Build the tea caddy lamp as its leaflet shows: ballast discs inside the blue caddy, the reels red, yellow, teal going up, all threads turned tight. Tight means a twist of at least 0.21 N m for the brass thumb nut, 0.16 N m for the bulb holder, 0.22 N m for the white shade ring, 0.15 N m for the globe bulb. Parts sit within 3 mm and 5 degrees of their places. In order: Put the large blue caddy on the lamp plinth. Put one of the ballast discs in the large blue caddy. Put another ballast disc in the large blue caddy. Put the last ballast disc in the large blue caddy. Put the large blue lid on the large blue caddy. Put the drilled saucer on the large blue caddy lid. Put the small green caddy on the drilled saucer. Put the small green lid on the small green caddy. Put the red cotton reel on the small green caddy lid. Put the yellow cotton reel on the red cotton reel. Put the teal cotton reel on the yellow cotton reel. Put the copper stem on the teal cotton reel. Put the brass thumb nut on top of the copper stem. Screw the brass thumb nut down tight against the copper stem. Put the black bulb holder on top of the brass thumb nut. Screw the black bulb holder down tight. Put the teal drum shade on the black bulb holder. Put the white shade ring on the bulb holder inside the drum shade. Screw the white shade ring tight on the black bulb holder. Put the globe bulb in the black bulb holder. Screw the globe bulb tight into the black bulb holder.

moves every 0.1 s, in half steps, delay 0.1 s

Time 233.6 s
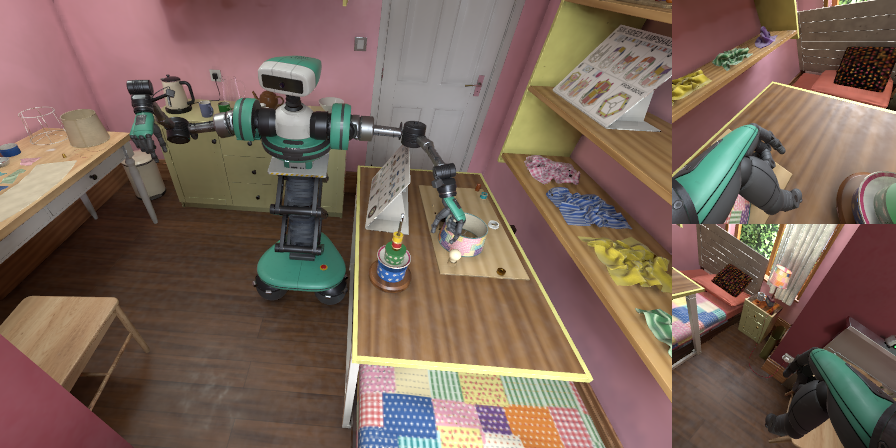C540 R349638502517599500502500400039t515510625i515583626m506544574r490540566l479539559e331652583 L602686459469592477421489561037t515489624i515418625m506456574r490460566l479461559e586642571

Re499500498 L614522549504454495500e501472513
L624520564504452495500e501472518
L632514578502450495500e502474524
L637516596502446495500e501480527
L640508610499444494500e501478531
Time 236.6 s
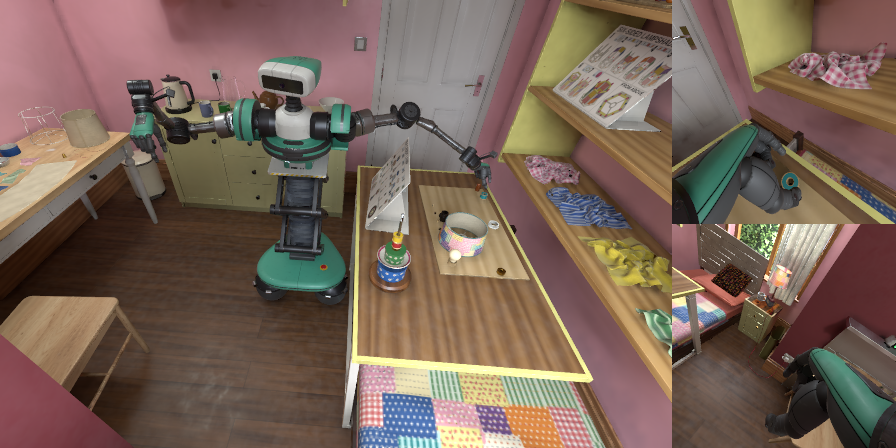C540 R349638502517599500502499400039t515510625i515583626m506544574r490540566l479539559e331652583 L692710582543585469441500419031t515485625i515422626m506456573r490460565l479461559e583635603

L497538499492500490500t500501500i500498500m500500501r500500501l500500501
L497520499
L498506501499500498500
L500500500
Lt500501500
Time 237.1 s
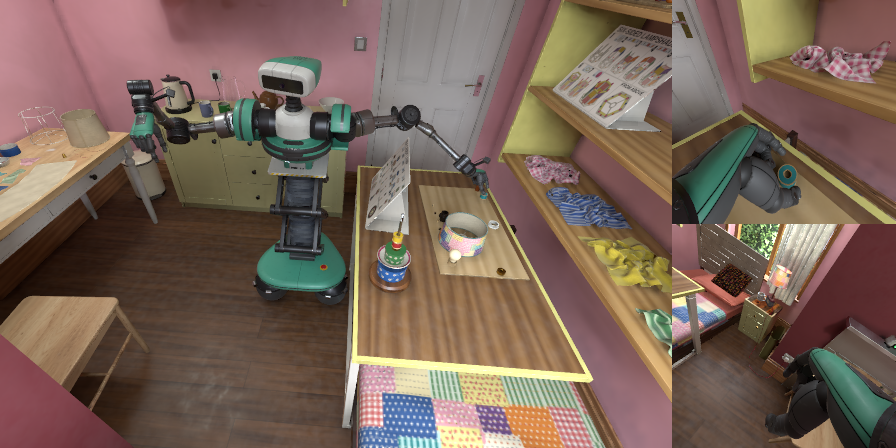C540 R349638502517599500502499400039t515510625i515583626m506544574r490540566l479539559e331652583 L692716581548581465441500419032t515485624i515421626m506456574r490460566l479461560e584637603

hold
hold
Le502490487
L500498500e504482477
L500498500e505480472
L501498497e503482473
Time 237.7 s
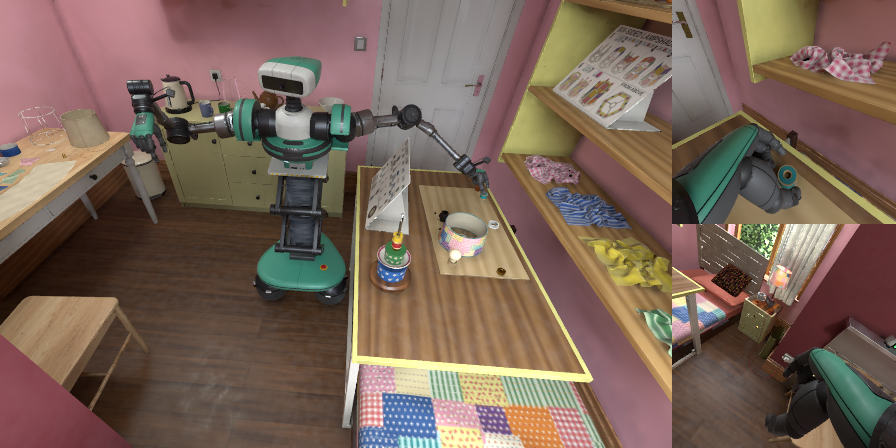C540 R349638502517599500502499400039t515510625i515583626m506544574r490540566l479539559e331652583 L692716581548581465441500419032t515486624i515421626m506456574r490460566l479461560e584635600

Le503484473
hold
hold
hold
L501516502
L501534502501498497500
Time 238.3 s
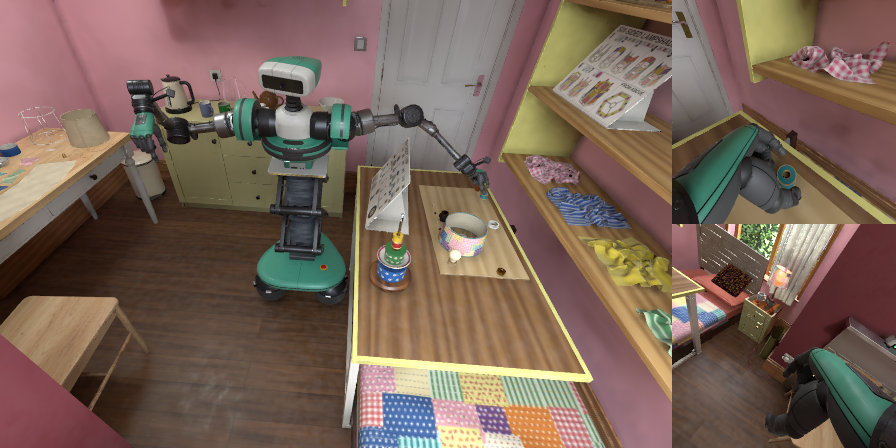C540 R349638502517599500502499400039t515510625i515583626m506544574r490540566l479539559e331652583 L692716581548581465442499419032t515486624i515421626m506456574r490460566l479461560e585633596

L501544502
L501538502
L501522502
hold
L500498500
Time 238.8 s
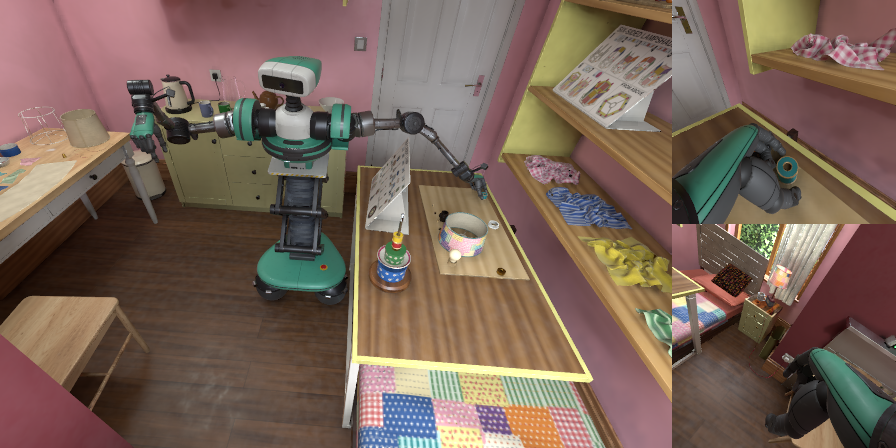C540 R349638502517599500502499400039t515510625i515583626m506544574r490540566l479539559e331652583 L693725581549580465442500419032t515486624i515421626m506456574r490460566l479461560e586638591

hold
hold
Lt500494500i500506500
Lt500488500i500511500
Lt500488500i500512500
Lt500489500i500511500
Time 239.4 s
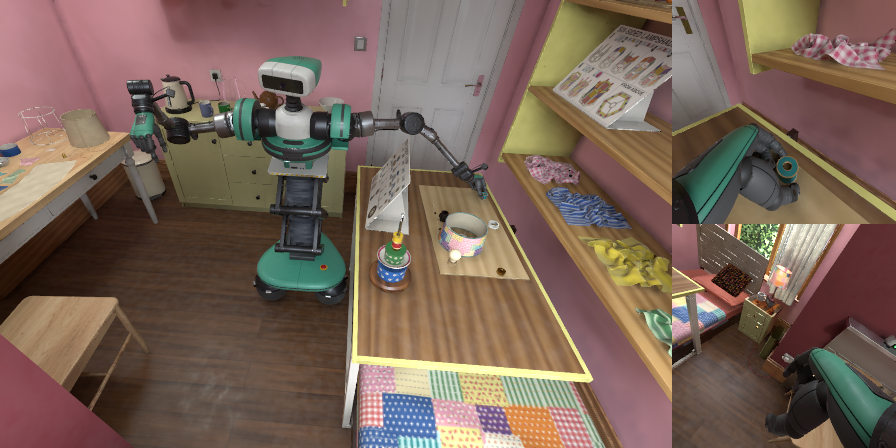C540 R349638502517599500502499400039t515510625i515583626m506544574r490540566l479539559e331652583 L693725581549580466442500418021t515479625i515428626m506456574r490460566l479461560e586638591

Lt500496500i500506500
Lt500498499i500504499l500500499
Lt501494498i501508498m500500498r500500498l500500498
Lt501489497i502512496m500500497r500500497l501500497
L500486500m500500497
